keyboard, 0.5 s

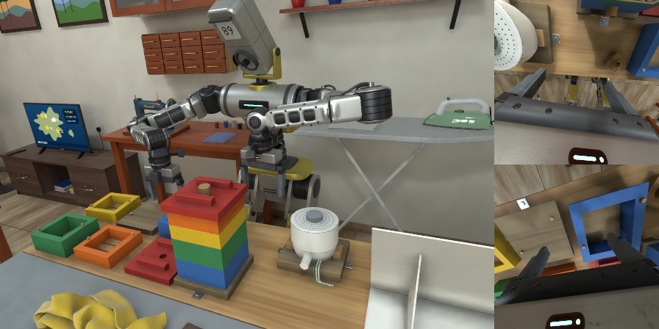R -299 501 981, 3 100 1, 90 -2 -44, 110. L 16 436 880, 0 100 0, -84 0 54, 110. Base. Camera 607, -3 38 93, 100 7 0

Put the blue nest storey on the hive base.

R> d7 f3 s7 q1 j1
